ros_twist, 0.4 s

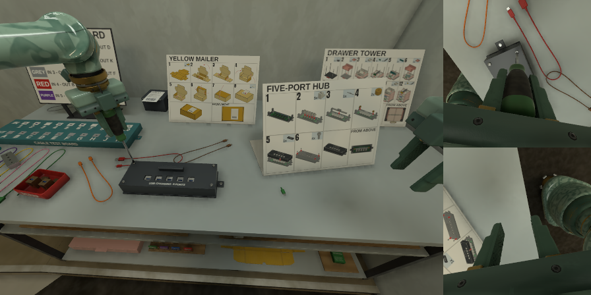R 376 -322 232, 0 0 -100, -100 0 0, 38. L 540 316 190, 0 1 -100, 80 -61 0, 29. Base. Camera 174 3 467, 74 4 -68, 5 -100 0

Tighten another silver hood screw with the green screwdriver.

right_twist: {linear: {x: 0.000, y: 0.000, z: 0.000}, angular: {x: 0.00, y: 0.00, z: 0.00}}
right_gripper: {position: 0.038}
left_twist: {linear: {x: 0.000, y: -0.004, z: 0.000}, angular: {x: 0.01, y: 0.02, z: -2.24}}
left_gripper: {position: 0.019}
cmd_vel: {linear: {x: 0.000, y: 0.000}, angular: {z: 0.000}}
